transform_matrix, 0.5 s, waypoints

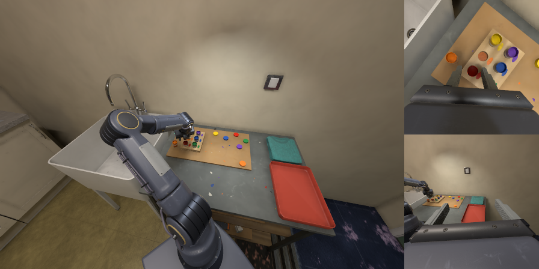R 334 -287 1225, 57 81 -10, 82 -57 5, 110. L 272 652 897, 10 40 -91, 97 -24 0, 46. Base. Head 56 43. Camera 17 70 1506, 41 61 -68, 83 -56 0
right matrix: 0.020 0.821 0.571 0.334 0.111 -0.570 0.814 -0.287 0.994 0.047 -0.103 1.225; gripper: 0.110
left matrix: 0.219 0.970 0.102 0.272 0.884 -0.242 0.400 0.652 0.413 0.003 -0.911 0.897; gripper: 0.046
base: 0.000 0.000 0.000
head: 0.974 0.746

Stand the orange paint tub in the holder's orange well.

right matrix: 0.020 0.821 0.571 0.334 0.111 -0.570 0.814 -0.287 0.994 0.047 -0.102 1.225
left matrix: -0.153 0.985 -0.076 0.223 0.896 0.171 0.411 0.699 0.418 -0.005 -0.909 0.886
